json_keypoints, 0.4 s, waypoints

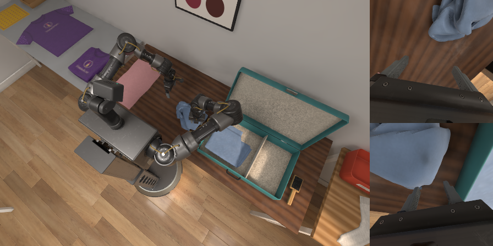R 432 -214 103, 0 0 -100, 40 -92 0, 59. L 520 73 182, 0 0 -100, -97 -25 0, 110. Base. Camera -15 -450 1261, 31 24 -92, 56 -83 -3
{"right": {"points": [431.1, -213.4, 223.0, 415.9, -177.5, 102.8, 447.2, -250.0, 103.1]}, "left": {"points": [519.3, 73.3, 302.4, 456.9, 57.2, 182.1, 582.8, 89.7, 182.7]}, "base": [0.0, 0.0, 0.000]}

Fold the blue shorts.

{"right": {"points": [429.1, -225.7, 203.2, 419.8, -189.8, 83.1, 438.8, -262.3, 83.3]}, "left": {"points": [519.1, 73.4, 302.1, 456.6, 57.2, 181.9, 582.5, 89.7, 182.4]}}
